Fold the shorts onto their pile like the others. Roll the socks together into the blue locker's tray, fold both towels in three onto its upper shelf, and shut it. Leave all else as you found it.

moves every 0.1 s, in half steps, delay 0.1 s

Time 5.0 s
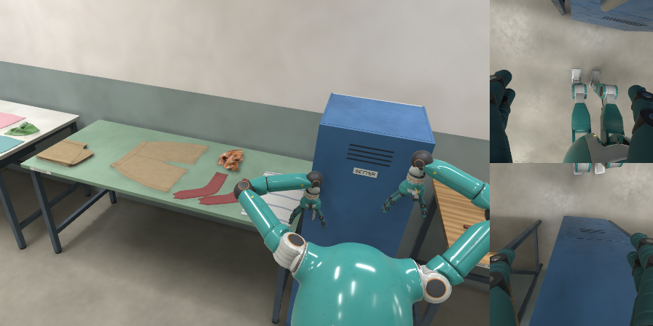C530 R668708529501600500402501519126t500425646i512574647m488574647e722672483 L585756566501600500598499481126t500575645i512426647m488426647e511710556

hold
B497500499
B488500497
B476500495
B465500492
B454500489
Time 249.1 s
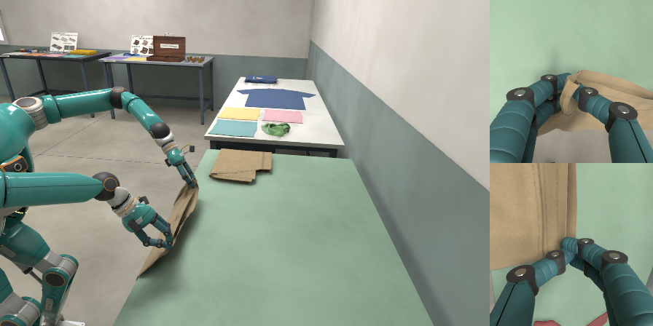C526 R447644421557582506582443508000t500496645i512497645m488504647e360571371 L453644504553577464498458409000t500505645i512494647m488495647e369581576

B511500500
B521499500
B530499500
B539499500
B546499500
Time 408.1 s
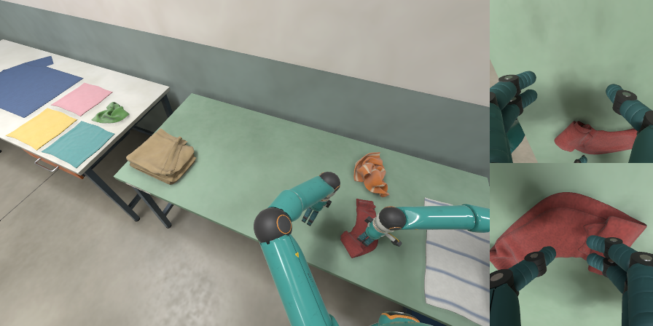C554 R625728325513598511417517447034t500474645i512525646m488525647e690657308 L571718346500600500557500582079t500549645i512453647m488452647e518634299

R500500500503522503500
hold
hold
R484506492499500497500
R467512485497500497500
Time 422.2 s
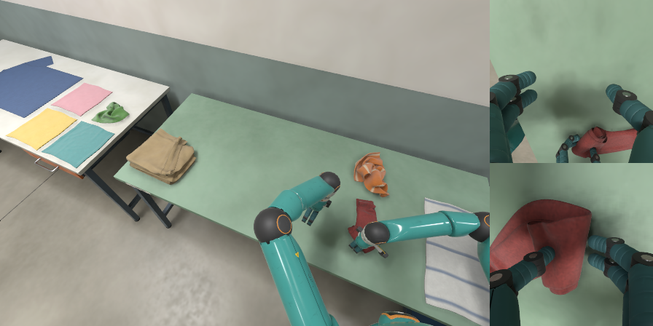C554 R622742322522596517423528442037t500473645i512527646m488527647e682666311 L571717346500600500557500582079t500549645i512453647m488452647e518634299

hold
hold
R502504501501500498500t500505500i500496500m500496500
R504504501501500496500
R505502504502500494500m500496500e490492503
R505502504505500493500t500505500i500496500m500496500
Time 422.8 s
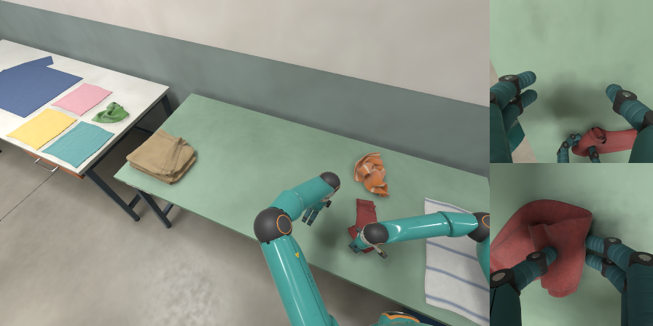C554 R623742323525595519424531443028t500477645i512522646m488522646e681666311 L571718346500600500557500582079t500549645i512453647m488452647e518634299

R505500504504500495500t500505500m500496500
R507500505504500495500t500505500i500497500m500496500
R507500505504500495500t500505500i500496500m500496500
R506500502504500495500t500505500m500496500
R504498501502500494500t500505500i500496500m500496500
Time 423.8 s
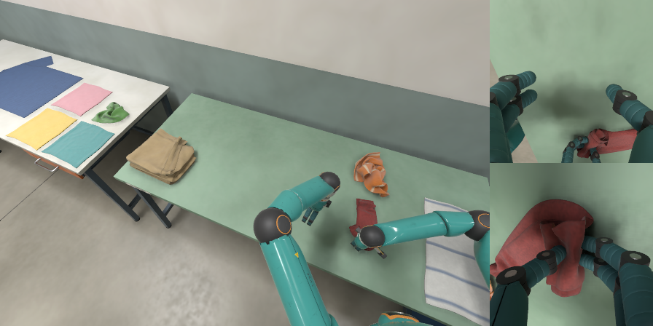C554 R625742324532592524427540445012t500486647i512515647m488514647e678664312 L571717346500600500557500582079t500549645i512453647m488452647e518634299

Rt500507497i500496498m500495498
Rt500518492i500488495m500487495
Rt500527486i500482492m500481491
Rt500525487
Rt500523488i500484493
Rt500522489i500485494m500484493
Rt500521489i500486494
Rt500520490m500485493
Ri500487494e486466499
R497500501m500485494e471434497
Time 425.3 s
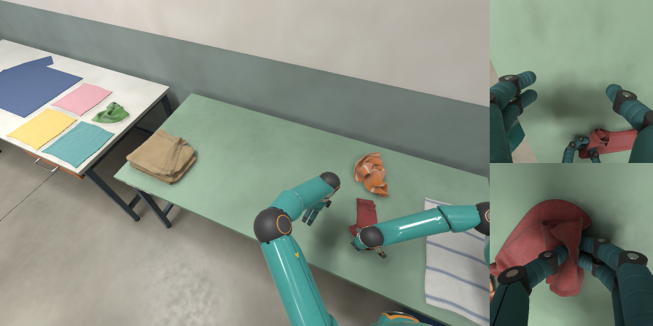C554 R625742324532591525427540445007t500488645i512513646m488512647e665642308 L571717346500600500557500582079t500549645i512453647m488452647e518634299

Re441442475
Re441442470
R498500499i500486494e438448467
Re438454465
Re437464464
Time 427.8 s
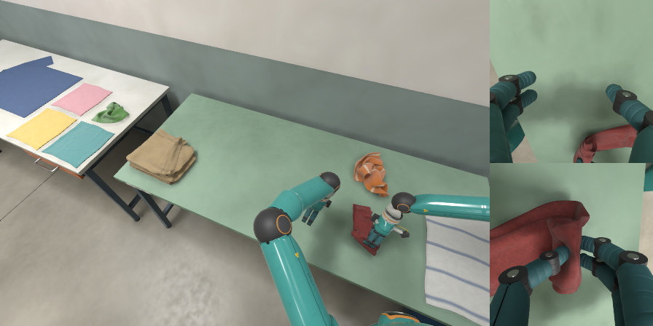C554 R627732321481593469450464421006t500490645i512514647m488513647e693641303 L571717346500600500557500582079t500549645i512453647m488452647e518634299

R512500518477490515500
R512500518478490513500t500515493i500487495
R512502520478490513500t500514493i500488495m500487494
R512502520477490515500m500487495
R513506522475488514500t500513494
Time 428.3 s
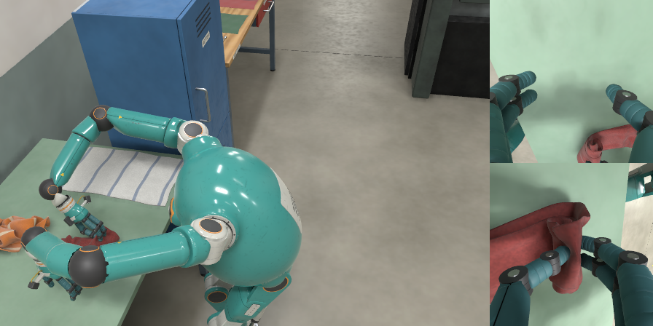C541 R353819526558580482576439477006t500491645i512514647m488514647e363741590 L344805463500600500410500543079t500549645i512453647m488452647e399721418

R470512512491486472500t500513494
R468516511492486470500
R470516512492486470500
R479514508494488478500
R487512506498492487500
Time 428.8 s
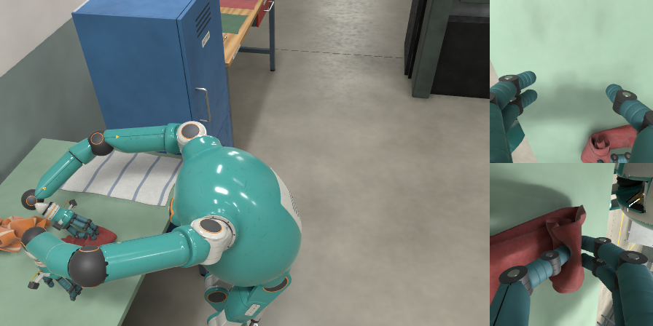C541 R347823528577562486561421490006t500491645i512514647m488514647e361759575 L344805463500600500410500543079t500549645i512453647m488452647e399721418

R491508504500496493500
R497514505501498491500e503522464
R505520508503498488500e505520452
R501516505502496489500e509520442
R489502498497494498500e514516441
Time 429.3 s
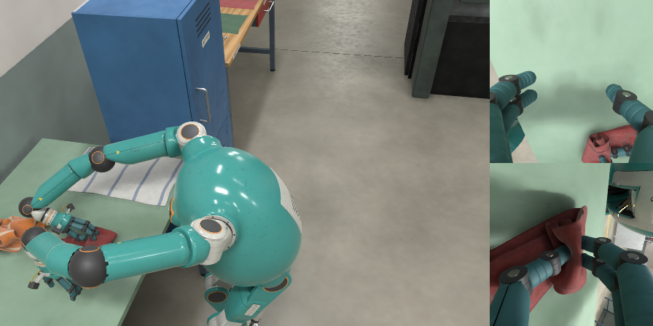C541 R346826530583555489554416491006t500491645i512514647m488513647e362766563 L344805463500600500410500543079t500549645i512453647m488452647e399721418

R487498495495496504500e509510461
Re505500484
R500500500i500489495
hold
hold
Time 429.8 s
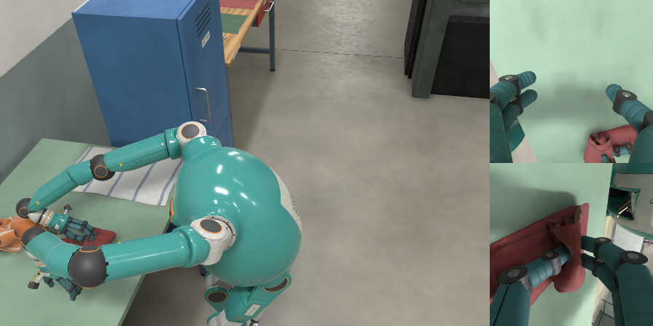C541 R345825529582556489555417493006t500491645i512514647m488513647e363767558 L344805463500600500410500543079t500549645i512453647m488452647e399721418

Ri500488495
hold
Rt500514493m500486494
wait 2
Ri500487495
Rt500513494i500488495m500487494
R500498500501500503500t500506497i500493497m500492496
R500496500501500505500t500495500i500500499m500501498
R495496501500500507500t500490501i500503500m500504499e496480511
R490498501502500508500t500491501i500504500m500505500e497490512
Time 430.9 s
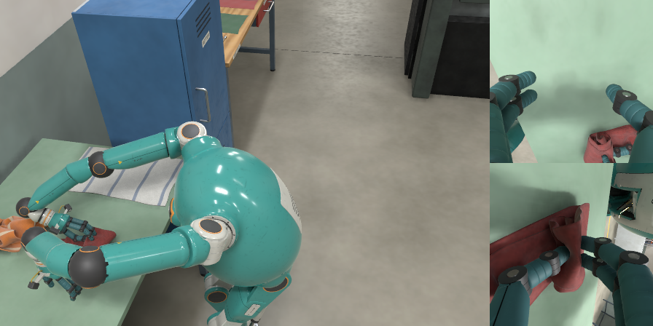C541 R344825529580559489558419493012t500486645i512515646m488515646e363763559 L344805463500600500410500543079t500549645i512453647m488452647e399721418

R486498503503500511500t500493500i500504500m500505500
R485500502502500513500t500497500i500502500m500502500
R479498504501500517500t500501500
R479500504503500518500t500501500
R476500505503500518500t500506498i500495499m500496499e501474514
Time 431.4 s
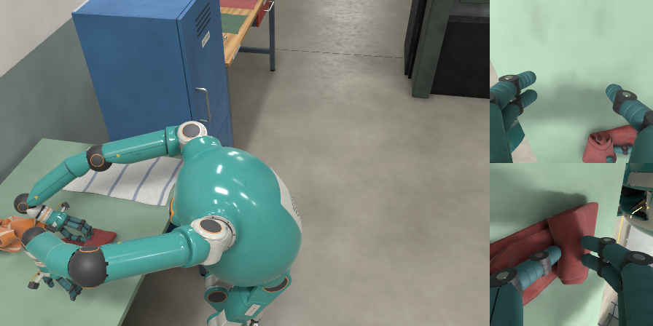C541 R340825530573568490567426491022t500480645i512519647m488519646e362756562 L344805463500600500410500543079t500549645i512453647m488452647e399721418

R476498505502500520500t500501500i500499500m500499500e497474521
R479494504504500521500t500499500e497464524
R485490502503500518500t500498501m500501501e500462523
R493496500501500510500
hold
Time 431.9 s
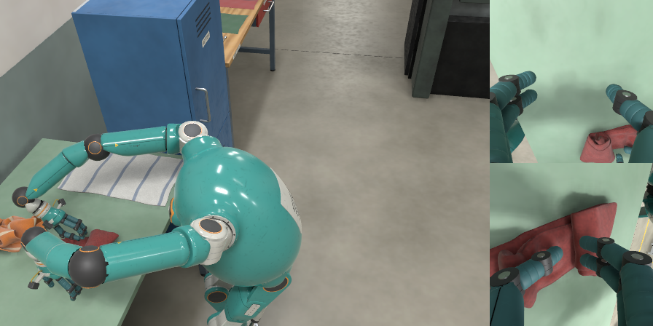C541 R335824531560579492579439490019t500481645i512517646m488518646e361749567 L344805463500600500410500543079t500549645i512453647m488452647e399721418

hold
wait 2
L500500500
hold
R502494501501500505500t500493500i500507500m500507500
R504484500503500514500t500488500i500513500m500512500e506450529
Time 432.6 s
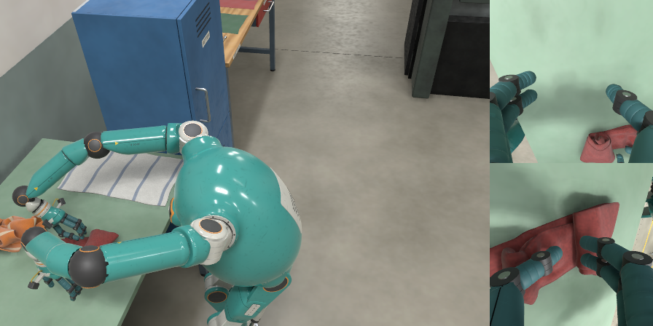C541 R334824531559581492580441490022t500480645i512519647m488519647e361747567 L344805463500600500410500543079t500549645i512453647m488452647e399721418

R508472498504500521500e508434542
R511470497504500525500e513432549
R511470497503500527500e516434544
R511468497504502525500i500501500e518434532
R516474496505502526500e521438524
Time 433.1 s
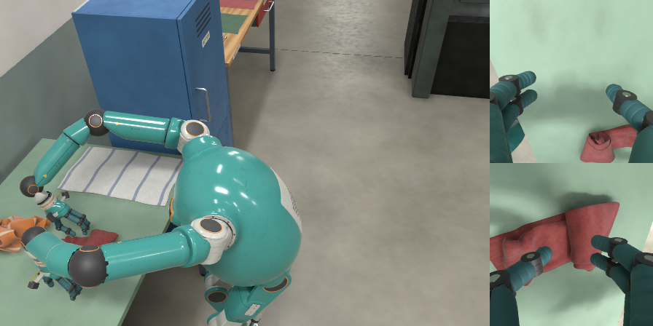C541 R337816531536593495592463487044t500469645i512530647m488530647e365729578 L344805463500600500410500543079t500549645i512453647m488452647e399721418

R525484494505500531500e524442530
R533490492505500535500e528440528
R537496492506500536500e529442515
R537492492506500536500e529444506
R537496492505500535500e528452500
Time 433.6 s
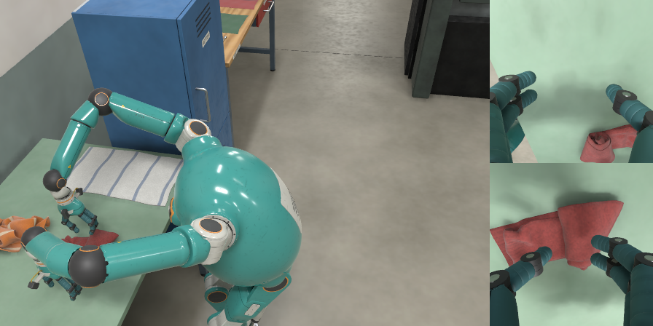C541 R344814529507600499599493487044t500469645i512530647m488530647e372714583 L344805463500600500410500543079t500549645i512453647m488452647e399721418

R537494492505500535500e528454489
R537494492506502536500e527456479
R533494492505502531500e522466476
R516498496502500515500
hold
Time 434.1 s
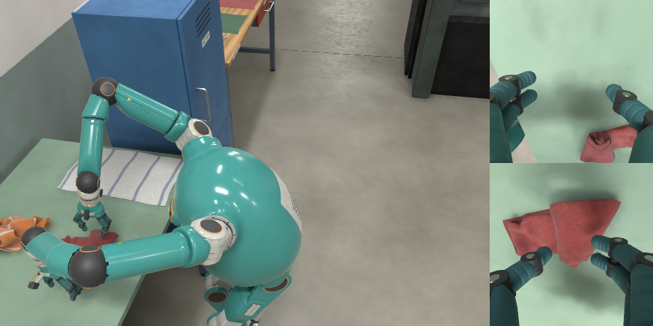C541 R352812527479598503597521487044t500469645i512530647m488530647e378704579 L344805463500600500410500543079t500549645i512453647m488452647e399721418

hold
hold
R508510498501510503500t500501500i500499500m500499500e495506492
R516518493501520505500e489514484
R517522491503522507500e484520479
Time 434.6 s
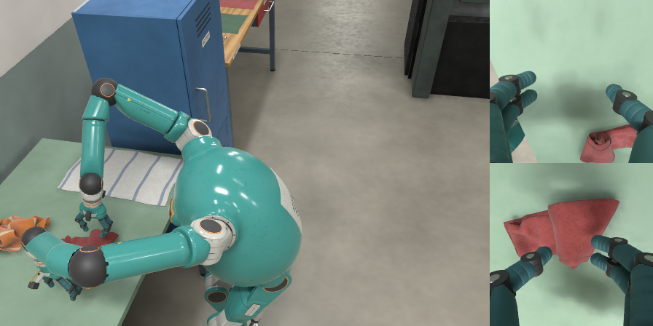C541 R354815526477597505595524479043t500470645i512529647m488529647e377706577 L344805463500600500410500543079t500549645i512453647m488452647e399721418

R515520490502522508500e483522481
R517520491502524508500e482526483
R515518490500522507500e484526484
R509512493501514503500e490518489
R503504499
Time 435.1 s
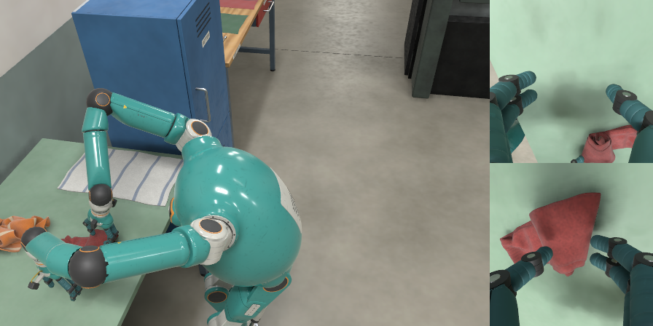C541 R357819524473596511589529464042t500470645i512529647m488529647e373712573 L344805463500600500410500543079t500549645i512453647m488452647e399721418

R502500501500500500500
hold
R500506500
R498530499
R498552499
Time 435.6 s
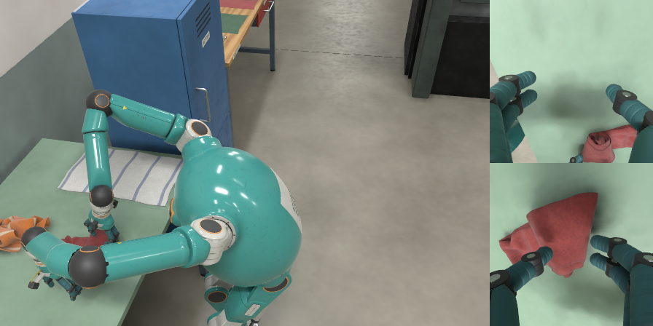C541 R357821524473596511588529464042t500470645i512529647m488529647e372713572 L344805463500600500410500543079t500549645i512453647m488452647e399721418

R500546500
R500524500
R499514502
R500512500
R500508500
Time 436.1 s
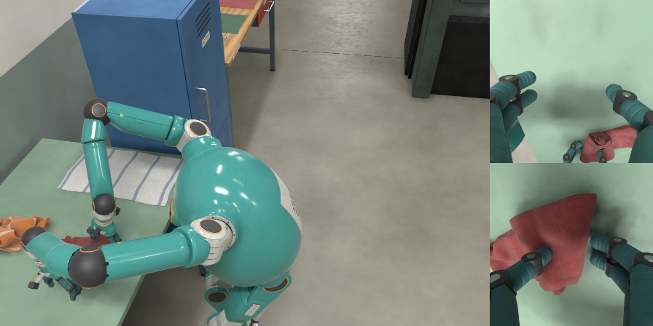C541 R357829524473596511589529464042t500470645i512529646m488529647e369718569 L344805463500600500410500543079t500549645i512453647m488452647e399721418

hold
hold
R497502501501500503500t500508500i500492500m500492500
R496502502502500504500t500512500i500489500m500488500
R495502504504500505500t500512500i500489500m500488500
R495500501501500505500t500512500i500488500m500488500
